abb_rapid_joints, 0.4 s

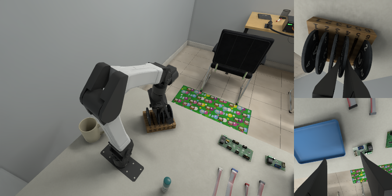R joints 1 26 74 81 90 -2, 398 -297 114, -3 0 -100, -6 100 0, 75. L joints 4 -7 120 57 102 50, 312 288 79, 18 20 -96, -74 67 0, 14. Camera -95 49 648, 57 42 -70, 60 -80 0
T_ROB_R: MoveAbsJ [0.8,26.4,73.9,81.4,90.1,-2.5], vmax, fine, tool0;
T_ROB_R: g_MoveTo 75.0;
T_ROB_L: MoveAbsJ [3.5,-7.0,119.8,57.2,102.4,50.3], vmax, fine, tool0;
T_ROB_L: g_MoveTo 14.4;

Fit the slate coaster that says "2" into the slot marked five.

T_ROB_L: MoveAbsJ [3.5,-7.1,119.4,58.1,102.4,50.6], vmax, fine, tool0;
T_ROB_L: g_MoveTo 13.4;
